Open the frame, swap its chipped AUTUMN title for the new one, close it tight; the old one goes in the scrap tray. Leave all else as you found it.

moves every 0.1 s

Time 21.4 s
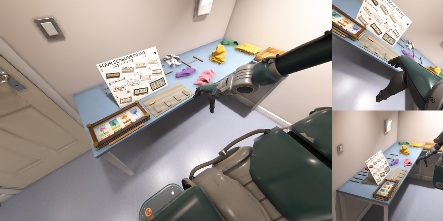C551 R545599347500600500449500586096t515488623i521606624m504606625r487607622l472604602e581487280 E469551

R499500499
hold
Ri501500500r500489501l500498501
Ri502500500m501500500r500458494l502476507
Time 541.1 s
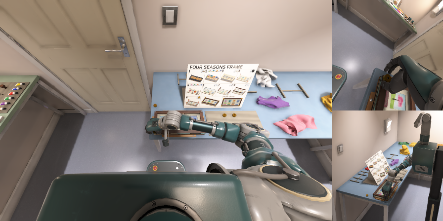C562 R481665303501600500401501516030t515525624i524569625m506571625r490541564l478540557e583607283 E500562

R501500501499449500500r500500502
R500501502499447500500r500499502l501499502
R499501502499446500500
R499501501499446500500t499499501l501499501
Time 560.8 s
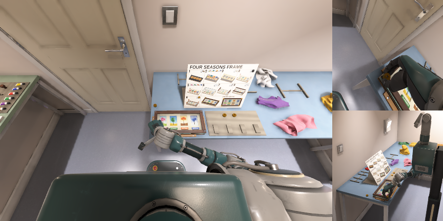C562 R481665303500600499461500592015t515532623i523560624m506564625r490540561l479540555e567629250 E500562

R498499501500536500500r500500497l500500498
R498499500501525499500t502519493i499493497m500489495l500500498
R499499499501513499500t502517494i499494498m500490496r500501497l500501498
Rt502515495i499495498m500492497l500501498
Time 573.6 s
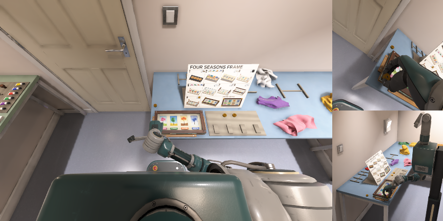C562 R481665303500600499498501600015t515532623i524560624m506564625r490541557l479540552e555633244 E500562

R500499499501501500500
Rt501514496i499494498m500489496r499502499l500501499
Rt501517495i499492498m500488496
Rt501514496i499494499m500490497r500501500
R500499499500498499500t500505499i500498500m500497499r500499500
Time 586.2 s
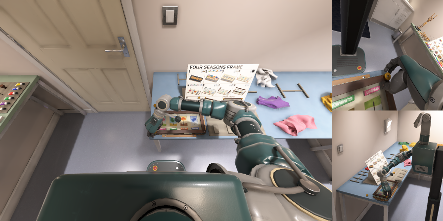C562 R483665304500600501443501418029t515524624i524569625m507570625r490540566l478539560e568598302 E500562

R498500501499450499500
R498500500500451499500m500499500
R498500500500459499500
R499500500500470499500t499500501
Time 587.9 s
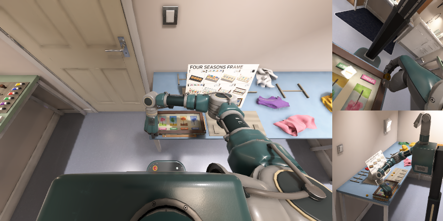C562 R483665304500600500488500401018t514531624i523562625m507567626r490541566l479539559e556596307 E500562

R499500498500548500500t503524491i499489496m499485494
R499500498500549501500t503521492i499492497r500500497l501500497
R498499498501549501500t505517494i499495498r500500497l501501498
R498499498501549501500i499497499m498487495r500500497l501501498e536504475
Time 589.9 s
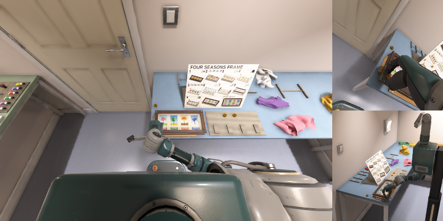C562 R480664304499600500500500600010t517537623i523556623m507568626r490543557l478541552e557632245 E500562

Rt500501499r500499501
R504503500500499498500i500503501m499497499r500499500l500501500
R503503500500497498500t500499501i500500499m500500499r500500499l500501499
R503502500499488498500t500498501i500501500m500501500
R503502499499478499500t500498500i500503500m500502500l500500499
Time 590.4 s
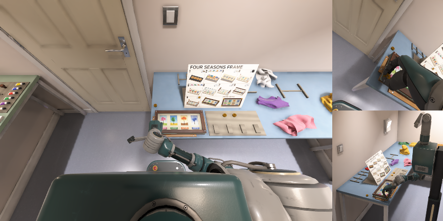C562 R480664304499600500492500600011t518537623i523556623m507569626r490542557l478542552e559632247 E500562

R503502499500467499500t499497500i500503501m500503500e538486524
R503502498500458498500t498495500i500505501m500504500
R502502498500452499500t497490501i500509502m500502500r500498503l501498503
R501502498500451499500t498491501i500510502m499498499r500498506l500499503
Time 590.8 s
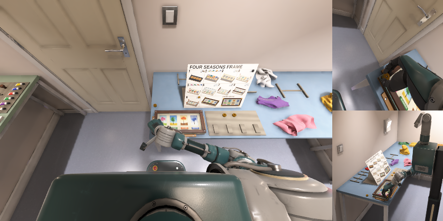C562 R481664303500600500439500579021t516531624i523562624m507573626r490542557l478541552e575624259 E500562

R500502498500451499500i500510502m499496499r500499506l500499503
R500501498499451500500i500504500r500500504l501499505
R501500499499459500500i501500500r500501503
R501500500499471500500i500498500r500500502l501499504e506472534
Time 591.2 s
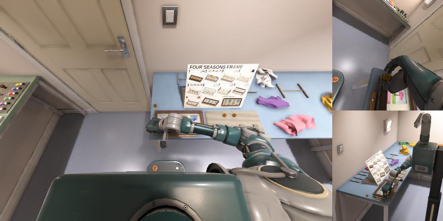C562 R481665303501600501403501524030t515525624i524570625m506569625r490541564l479539558e584609278 E500562

R500501499499483500500r500500502
R500503499
R499503498500498501500
hold
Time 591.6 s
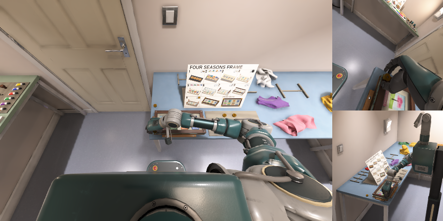C562 R481665303500600500400500509030t515524624i523569625m506569625r490541566l479539559e584606283 E500562

Rt500501500
hold
Ri500499500m500499500
R500502499t500505500i500495500m500495500
R500500499500501500500i500495500
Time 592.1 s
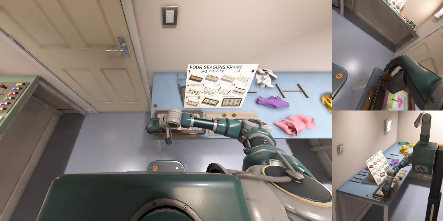C562 R482665303500600500400500509026t515525624i523566626m506567626r490541566l479539559e584606284 E500562

Rt500505500i500495500m500495500
R499500498500502500500t500505500m500500499
R499499499500504500500t500504499i500498499m500497498
R500499499500508500500t501512496i499495498m500493497r500500498l500501498
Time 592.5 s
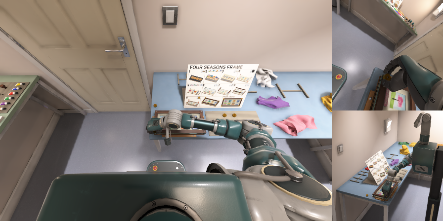C562 R482665303500600500401500514018t515531624i523562625m506566625r490541566l479539559e584606282 E500562

R499500499500516500500t502517494i499492497m500489496r500500497l501500497
R498500499500524500500t501508497i500497499m499492497l501500497
R498499499500529500500t500506498m499491497r500500497l501500498
R499499500500531500500t501509498i500499500m499489497r500500497l500500498
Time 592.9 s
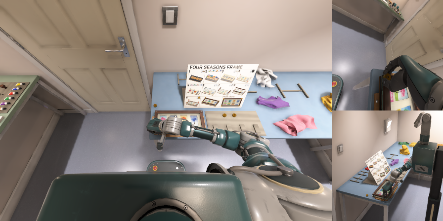C562 R481665303500600499413500549013t515534623i523558624m506567625r490541562l479539556e583614273 E500562

R499499500501531500500t502511497i499497500m500488496l500500498
R499499501501531499500t503514496i499497499m499487495r500500497l500500498
R499500501500531499500t504516494i499496498m499485493l500501498e478521474
R501500502501531499500t501512495m498484493r500501497l500501498
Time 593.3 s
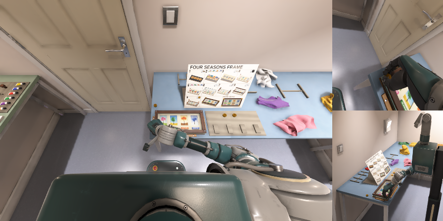C562 R481665303499600499439500579007t517539622i523555623m507567626r490541559l479540554e575623260 E500562

R502500502501525499500t499510496i499496499m499481492l500501498
R500500499500497500500i500497500r500501498
Rt500511496i500497500m498485495r500501498l500501499
Rt501513495i500497499
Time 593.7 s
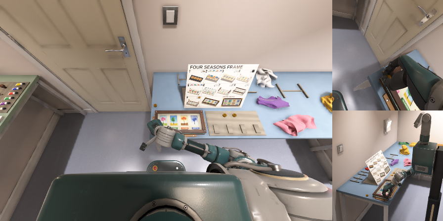C562 R480664303498600499446500584003t518541621i523553623m507565626r490542556l478541551e573625257 E500562

Rm498486495r499501499l500501499
Rt499513495i499496499m499484494
R499500499500500500500t499510496i499497499m499485494
Rr500501500
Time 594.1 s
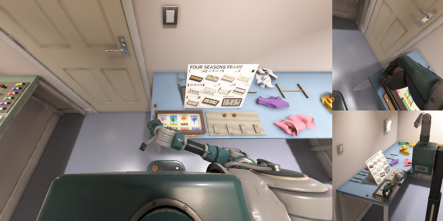C562 R479664303498600499447500585002t517541621i522552623m506565627r489542556l478542551e573625257 E500562

hold
Rt500511496
Rt500510496m500486495
R501501499t500505499i500499500m500493498
R502501499t500500499i500501500m499500500
R502502499500499498500t500499500m499501500
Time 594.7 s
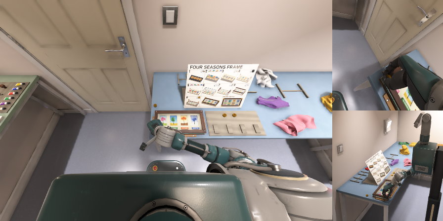C562 R480664303498600499447500585004t518541621i522553623m506567627r490543556l478542551e573625257 E500562

Rt499498500i500501500m499501499
Rt499496501i500502500m500501499
Rt498495501i500503500m500502499
Rt497486502i501510501m500505499r500500503l500499501
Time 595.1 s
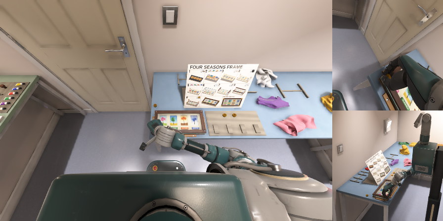C562 R480664303499600499447500585008t519540621i522556623m506569626r490543556l478542551e572625257 E500562

Rt496482503i501511502m500504499r500498506l501498505
Rt496482503i501510502m500501499r500499504l500499504
Rt498494501m500497499r500498505l501499506
Ri500503500r500499504
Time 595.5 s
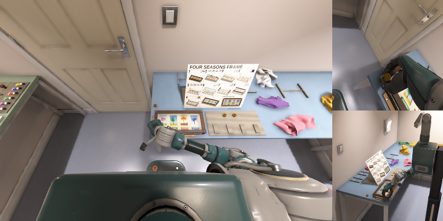C562 R480665303499600499446501584031t514522624i523567625m506570625r490541562l478540557e572625257 E500562

Rt500503500r500498503l501499504
R499499499i500501500r500500502
Rr500500502
R499496499
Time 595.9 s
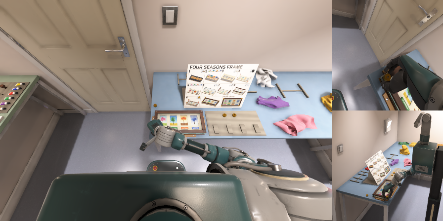C562 R480664303499600499446501584029t515525624i523569625m506570625r490540566l479539559e572625257 E500562

R499492499
R499489499
R499489499
R499492499
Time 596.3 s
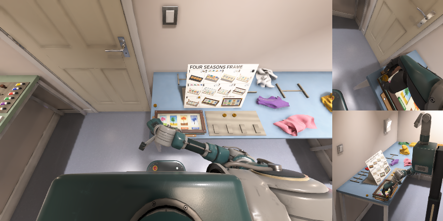C562 R480660303499600499446501584029t515525624i523569625m506569625r490540566l479539559e572625258 E500562

hold
R499499499
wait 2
R499500501t500499500i500501500m501501500
R499500508501503500500t500498500i500503500m501502500
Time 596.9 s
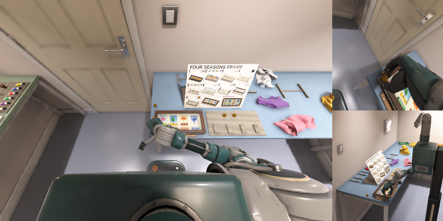C562 R480659303499600499446501584029t515525624i523569625m506569625r490540566l479539559e572625258 E500562

R498499518501506500500
R497499532500510500500
R496499544500514500500e480502519
R496499552500516500500
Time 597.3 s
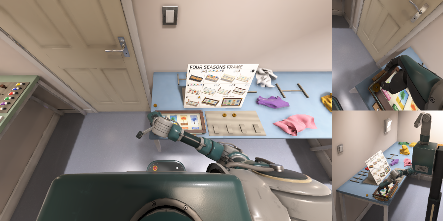C562 R479659316499600499459500591033t514523624i523572625m507571625r490540566l479539559e566626263 E500562

R497499555501517500500
R496499555501518500500
R496499554501518499500
R496499550501516499500e472493526
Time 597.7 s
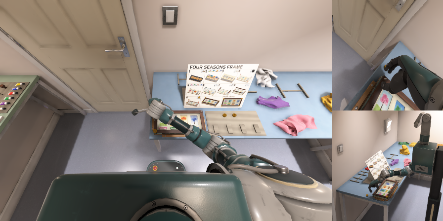C562 R478659340499600499484501599034t514523624i523572625m507571625r490540566l479539559e552626273 E500562

R497500544501514500500
R499505531501510500500
R498511517501505500500
R498515507501502500500
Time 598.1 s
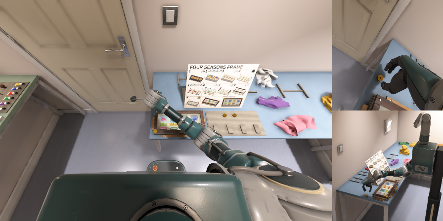C562 R477662355499600500499500600034t514523624i523572625m507571625r490540566l479539559e544623280 E500562

R499515501
R499511499
hold
R499501499
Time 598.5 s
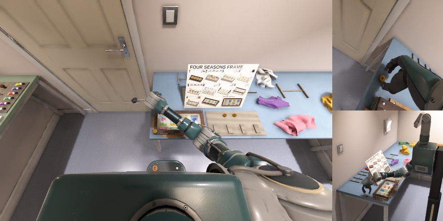C562 R477666355500600500500500600034t514523624i523572625m507571625r490540566l479539559e543624279 E500562

hold
hold
hold
R501506500
R501512500
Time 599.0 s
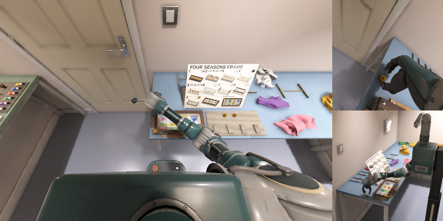C562 R478667356500600500500500600034t514523624i523572625m507571625r490540566l479539559e544624279 E500562

R501514500500500499500
R500512500
R499510500
R499508499
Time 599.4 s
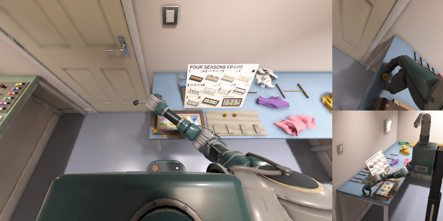C562 R478673356500600500500500600034t514523624i523572625m507571625r490540566l479539559e543624278 E500562

R500505499
R499502499
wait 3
R500501499
hold
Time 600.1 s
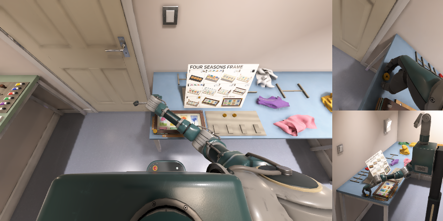C562 R478675356500600500500500600034t515523624i523572625m507571625r490540566l479539559e543624278 E500562

hold
Rt500506500i500495500m500496500
R500500499i500490500
Ri500495500m500496500
R499500500t500505500i500495500m500496500
